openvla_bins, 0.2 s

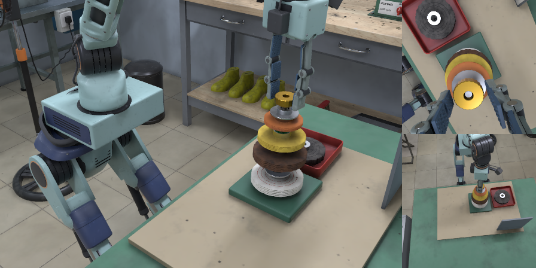R 162 -78 843, 1 85 53, 64 40 -66, 51. Base. Camera 630, 0 -85 -53

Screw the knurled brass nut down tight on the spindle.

128 128 128 128 57 84 94 128 128 128
